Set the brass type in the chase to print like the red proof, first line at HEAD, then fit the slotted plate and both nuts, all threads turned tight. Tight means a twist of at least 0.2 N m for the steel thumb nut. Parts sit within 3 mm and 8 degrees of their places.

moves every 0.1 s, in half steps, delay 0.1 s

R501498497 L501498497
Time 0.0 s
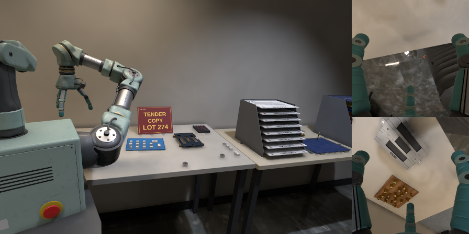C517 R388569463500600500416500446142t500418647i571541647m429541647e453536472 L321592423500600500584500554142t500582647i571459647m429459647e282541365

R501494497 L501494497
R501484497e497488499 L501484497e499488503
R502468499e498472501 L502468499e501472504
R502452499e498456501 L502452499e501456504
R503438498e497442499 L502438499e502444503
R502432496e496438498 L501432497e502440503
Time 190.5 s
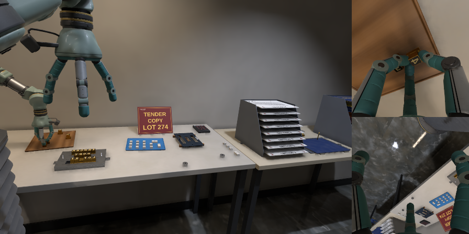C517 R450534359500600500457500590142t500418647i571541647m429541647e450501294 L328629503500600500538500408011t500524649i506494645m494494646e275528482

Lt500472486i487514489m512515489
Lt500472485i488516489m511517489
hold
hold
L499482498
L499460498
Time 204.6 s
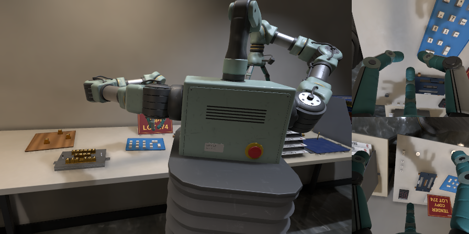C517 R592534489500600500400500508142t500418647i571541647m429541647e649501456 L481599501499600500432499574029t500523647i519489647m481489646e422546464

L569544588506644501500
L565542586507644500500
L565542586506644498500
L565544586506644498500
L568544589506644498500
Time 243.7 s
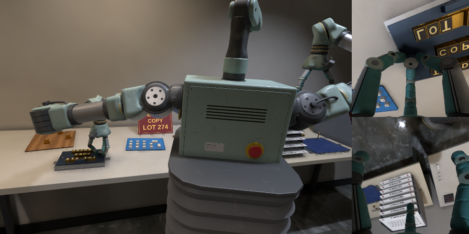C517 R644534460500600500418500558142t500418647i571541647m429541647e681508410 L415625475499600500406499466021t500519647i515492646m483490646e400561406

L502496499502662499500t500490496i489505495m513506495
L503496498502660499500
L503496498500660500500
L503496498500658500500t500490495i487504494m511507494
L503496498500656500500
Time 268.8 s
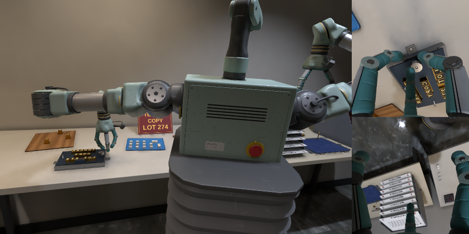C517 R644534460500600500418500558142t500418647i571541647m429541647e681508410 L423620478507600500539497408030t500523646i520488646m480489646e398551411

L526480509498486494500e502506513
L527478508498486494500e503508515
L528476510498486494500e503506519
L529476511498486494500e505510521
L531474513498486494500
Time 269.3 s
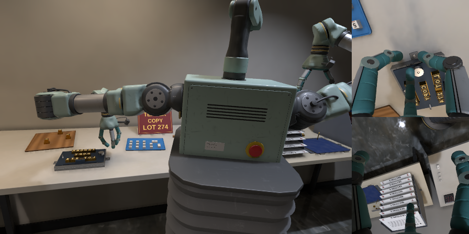C517 R644534460500600500418500558142t500418647i571541647m429541647e681508410 L429616480511599499548494412031t500523646i520488646m480488646e399553414

L531472513498486494500
L531470513498486494500e506508527
L533468514497488495500e505508525
L533468514497488495500e506502530
L533464514498488497500e507502532
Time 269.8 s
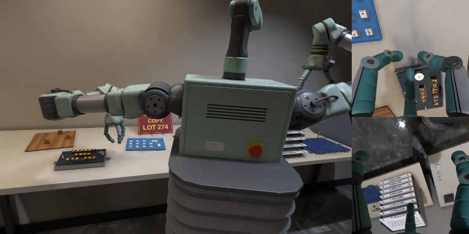C517 R644534460500600500418500558142t500418647i571541647m429541647e681508410 L435611484515599498555490417031t500523646i520488646m480488646e400554419

L532464515498488497500e507500532
L532460515498488497500e507498532
L531458513497488499500e507498532
L528456513497488499500e507494532
L528456513498488501500e507492532
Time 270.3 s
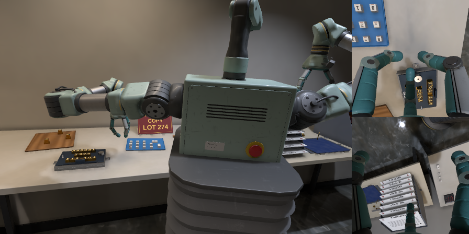C517 R644534460500600500418500558142t500418647i571541647m429541647e681508410 L441604487517599498561488422031t500523646i520488646m480488646e401553424

L525454512498488501500e507486532
L526454509498490501500e508484533
L523452509497490502500e508480533
L522452507498488504500e509476535
L519450507498488504500e507478529
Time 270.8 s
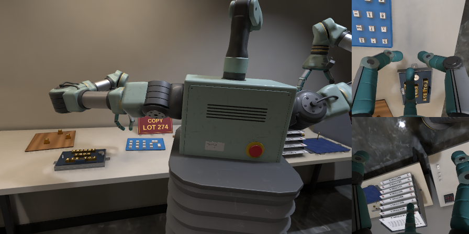C517 R644534460500600500418500558142t500418647i571541647m429541647e681508410 L446595489515599497568488428031t500523646i520488646m480488646e403549431

L515450504499488506500e507474529
L514450503499488506500e506476523
L511452502499488506500e507472524
L510452500499488506500e506468523
L509452499499488506500e506468520
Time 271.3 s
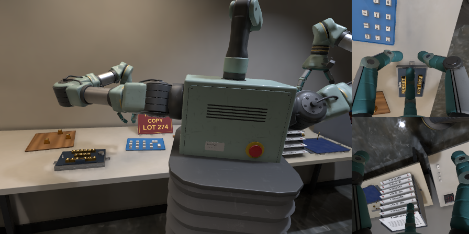C517 R644534460500600500418500558142t500418647i571541647m429541647e681508410 L449586490512599498574489433031t500523646i520488646m480488646e403545434

L508452497500488507500e505470518
Re499498503 L505454497500488507500e506470515
L502456496500488507500e507470514
L502458496500488507500e506472513
L501460494502488506500e506470508
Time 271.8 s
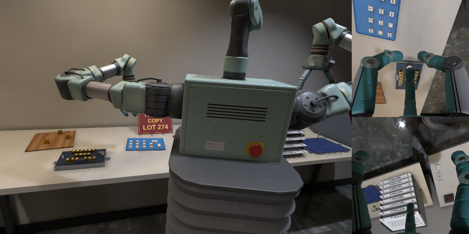C517 R644534460500600500418500558142t500418647i571541647m429541647e681508410 L450577490507600498580493440031t500523646i520488646m480488646e405538437

L500462493502488506500e506472508
L500464493501488504500e503474505
L500466493501488504500e503476505
L500468493501490504500e505472504
L497472492501490504500
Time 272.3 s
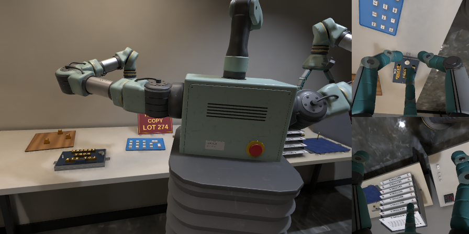C517 R644534460500600500418500558142t500418647i571541647m429541647e681508410 L450570489504600499585497447031t500523646i520488646m480488646e405532438

L497474492501492504500
L497476492501492504500
L497478492501494504500e502484503
L498482494499494503500e501486502
L498486494501494502500e503484501
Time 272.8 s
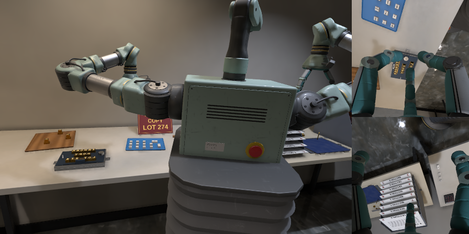C517 R644534460500600500418500558142t500418647i571541647m429541647e681508410 L449566488501600500587499451031t500523646i520488646m480488646e405530438

L499490496
L499492496
hold
hold
hold
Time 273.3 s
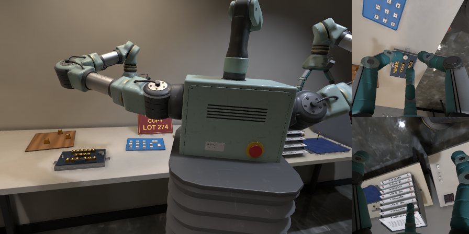C517 R644534460500600500418500558142t500418647i571541647m429541647e681508410 L449564488500600500588500453031t500523646i520488646m480488646e405528437

L503502498500496500500t500502500i501500500m498500500
L526518492500482500500t500509500i508496500m492496500
L552540484500462500500
L579562478500438500500
L596576474500420500500
L603584474500406500500
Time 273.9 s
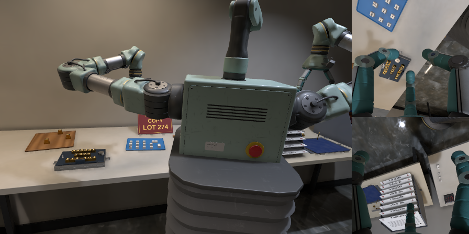C517 R644534460500600500418500558142t500418647i571541647m429541647e681508410 L457571486500600500596500473047t500532646i528484646m473484646e406530440

L605586473500398500500
L604584471500392500500
Re499498503 L604584471501386497500e550570577
L604582471501384497500
L605586473501378497500
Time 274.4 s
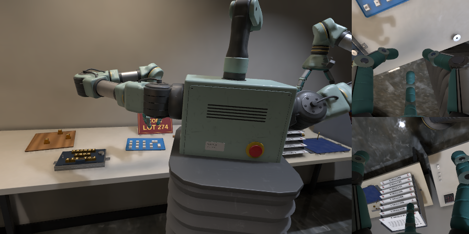C517 R644534460500600500418500558142t500418647i571541647m429541647e681508410 L478588481499600500591501542048t500532646i528484646m472484646e413539453

L609590472502374499500
L617596469500368500500
L623600468500366500500
L626602465500370500500
L622600466502382499500e619612547
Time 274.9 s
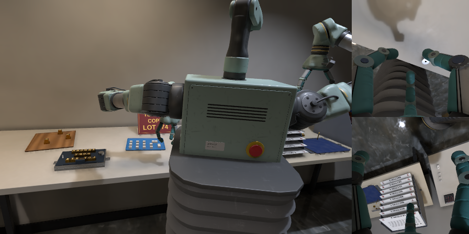C517 R644534460500600500418500558142t500418647i571541647m429541647e681508410 L503610475499600499518501598048t500532646i528484646m472484646e435564471

L610594469502400499500e607586536
L587578475502428499500e583556526
L561560483502454499500e557534517
L534536489e530518509
hold
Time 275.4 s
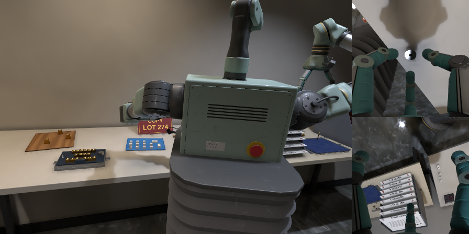C517 R645534460500600500418500558142t500418647i571541647m429541647e681508410 L519624471499600500470500595048t500532646i528484646m472484646e450575477

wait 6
L496498498
hold
hold
L497500499
hold
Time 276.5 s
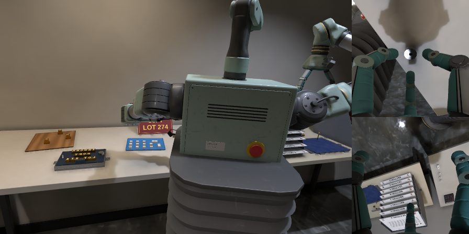C517 R645534460500600500418500558142t500418647i571541647m429541647e681508410 L520626471500600500468500595048t500532646i528484646m472484646e451576477

hold
L496512498t500499500i499500500m501500500e496500498
L496524498t500495500i496502500m504502500e492498498
L496534498e493500497
L496534498t500496500i496502500e493502497
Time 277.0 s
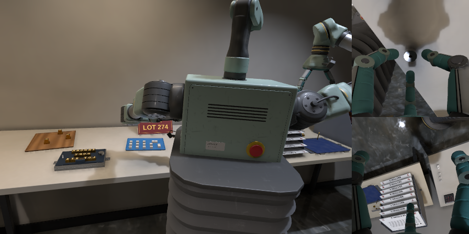C517 R645534460500600500418500558142t500418647i571541647m429541647e681508410 L520629471500600500468500595042t500528646i526485646m475485646e451576477

L497528499t500497499i496502499m504502499e496500498
L497520499t500491497i488507496m512507496e497498499
Lt500498499i497502499m503502499e498496501
Lt500493498i492505497m508505497
Lt500505502i506497502m494497502
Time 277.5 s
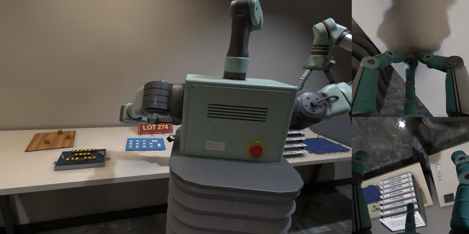C517 R645534460500600500418500558142t500418647i571541647m429541647e681508410 L520633471500600500468500595026t500522645i518490644m482490644e450576476

Li505497502
Li506496503m493496503
Li503498501m497498501
Lt500496500i497502500m503502500
Li496502500m504502500
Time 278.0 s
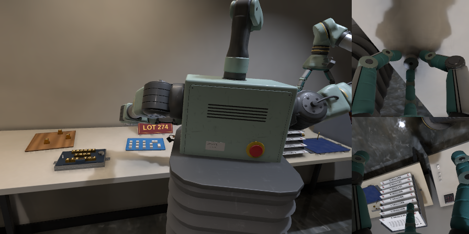C517 R645534460500600500418500558142t500418647i571541647m429541647e681508410 L520633471500600500468500595037t500526646i523487646m477487646e450576476

Lt500495500
Lt500496500i496502500m504502500
Lt500496500i496502500m504502500
Lt500496500i496502500m504502500
Lt500498500i496503500m504502500
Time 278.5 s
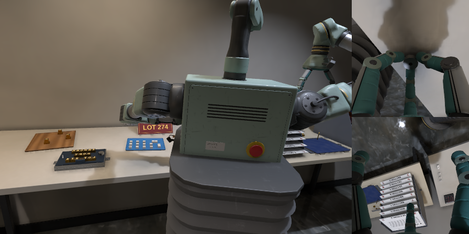C517 R645534460500600500418500558142t500418647i571541647m429541647e681508410 L520633471500600500468500595024t500519647i517490647m483490647e450576476

Lt500498499i497502498m503502498
Lt500494497i492505496m508505496
Lt500490495i488507493m512507493
hold
hold
L498482497
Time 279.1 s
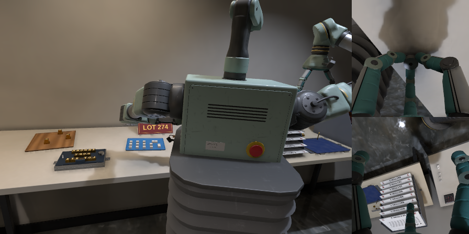C517 R645534460500600500418500558142t500418647i571541647m429541647e681508410 L520633471500600500468500595021t500518646i516491646m484491646e450576476

L498464497
L499436498
L499420498
L499432498
L498458497
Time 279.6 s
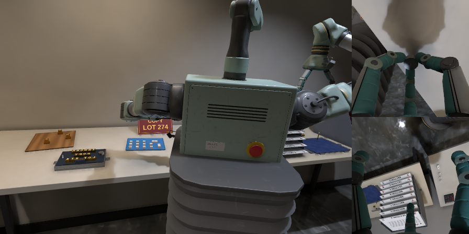C517 R645534460500600500418500558142t500418647i571541647m429541647e681508410 L520626471500600500468500595021t500518646i516491646m484491646e451572479

hold
hold
hold
hold
L480478499499492498500
L464462500499484498500m510507495
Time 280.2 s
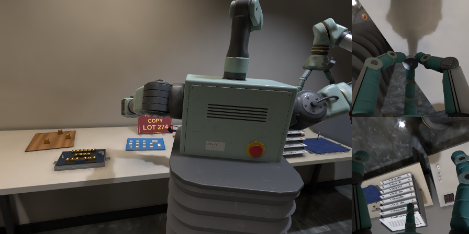C517 R645534460500600500418500558142t500418647i571541647m429541647e681508410 L520621471500600500468500595021t500518646i516491646m484491646e451568480

L462460501
L476474500500490500500
hold
hold
hold
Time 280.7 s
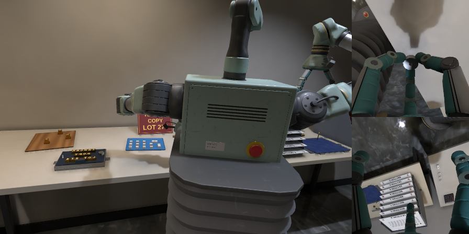C517 R644534460500600500418500558142t500418647i571541647m429541647e681508410 L515616471500600500461500592021t500518646i516491646m484491646e446566478

hold
Le498486504
Le497464509
Le496440515
Le500426517
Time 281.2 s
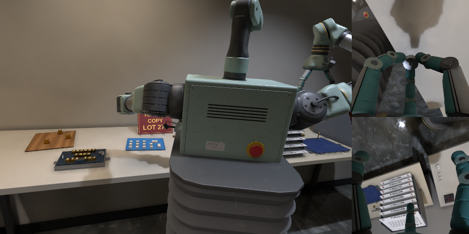C517 R645534460500600500418500558142t500418647i571541647m429541647e681508410 L515616471500600500461500592021t500518646i516491646m484491646e446564479

Le502418518
Le504416517
Le513414515
Le515414514
Le521408513
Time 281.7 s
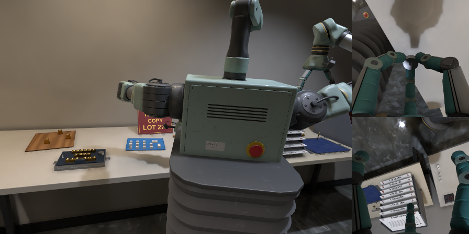C517 R645534460500600500418500558142t500418647i571541647m429541647e681508410 L515616471500600500461500592021t500518646i516491646m484491646e447548482

Le518426509
hold
hold
hold
hold
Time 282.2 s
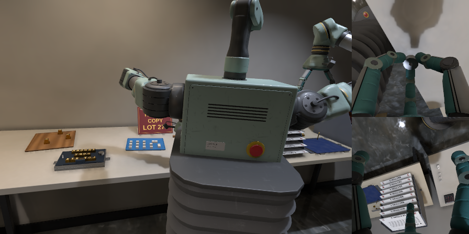C517 R645534460500600500418500558142t500418647i571541647m429541647e681508410 L515616471500600500461500592021t500518646i516491646m484491646e450535484

L468498500500486500500i490507495
L433498502500470500500
L389498503500444500500e380506426
L358498504500426500500e353504397
L339498505500408500500e345506371
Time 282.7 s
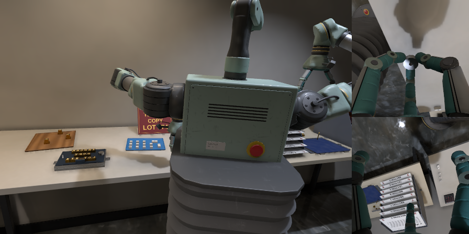C517 R645534460500600500418500558142t500418647i571541647m429541647e681508410 L505616472500600500445500584021t500518646i516491646m484491646e441536479

L334498504500398500500e351512352
L332498505501390502500e366512342
L333498507501384502500e384516335
L334498504501380502500e405516335
L332498502500376500500e426516340
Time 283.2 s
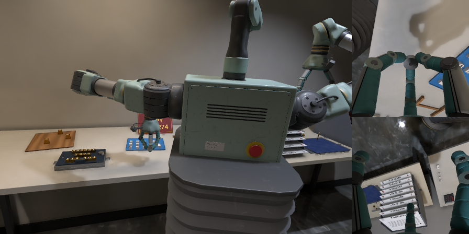C517 R644534460500600500418500558142t500418647i571541647m429541647e681508410 L472616474500600500403500526021t500518646i516491646m484491646e411538450

L334498497500374500500
L333498492498372501500
L332498488499370503500
L332498483499370503500
L333496478499372503500
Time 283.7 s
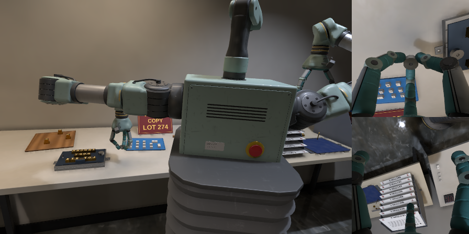C517 R644534460500600500418500558142t500418647i571541647m429541647e681508410 L435616473500600500424500435021t500518646i516491646m484491646e398542415

L335496474500376500500e495518407
L336498471501380502500
L337498470501384502500
L336498468499388503500
L339498469501396502500
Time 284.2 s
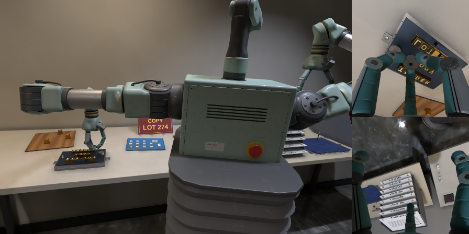C517 R644534460500600500418500558142t500418647i571541647m429541647e681508410 L406616468500600500490500401021t500518646i516491646m484491646e397544401

L348500472500408500500e501506487
L364506474501422502500e500506500
L391514482499444503500e501508512
L419520487499464503500
L452516494499480503500
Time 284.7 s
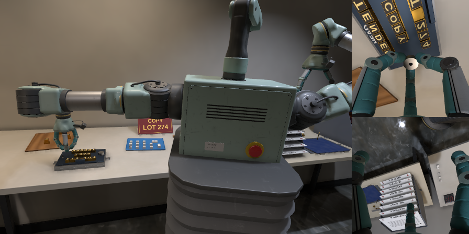C517 R644534460500600500418500558142t500418647i571541647m429541647e681508410 L378618464501600500545500411021t500518646i516491646m484491646e397546397

hold
L493500497
hold
hold
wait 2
L503498498
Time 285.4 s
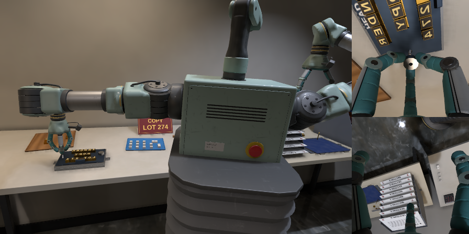C517 R644534460500600500418500558142t500418647i571541647m429541647e681508410 L373620463500600500551500414021t500518646i516491646m484491646e397546399

L506496498
hold
hold
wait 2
L500506500502504499500m510508495
L500516500502506499500
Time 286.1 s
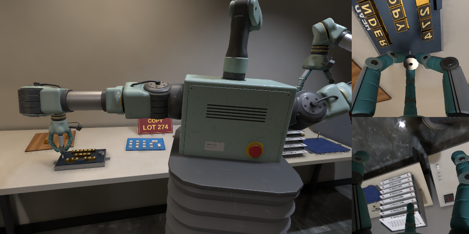C517 R644534460500600500418500558142t500418647i571541647m429541647e681508410 L374620463500600500551500414021t500518646i516491646m484491646e397546399

L500520500
L502516499500504500500
L502512499
L502510499
L502506499
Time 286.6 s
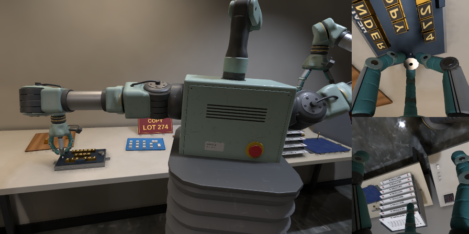C517 R644534460500600500418500558142t500418647i571541647m429541647e681508410 L374623464500600500548500412021t500519646i516491646m484491646e397546400

hold
hold
hold
L501500497
L501504497
L502506499
